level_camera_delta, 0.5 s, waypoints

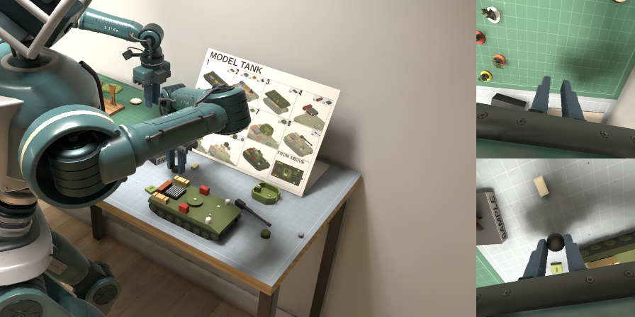R -105 841 1201, 2 100 0, 79 -2 -61, 27. L -204 796 1473, -1 100 0, 62 1 78, 18. Base. Camera 888, 4 56 83, 100 -7 0

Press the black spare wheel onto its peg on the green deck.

R566439403500502499494 L500500500 B500500500
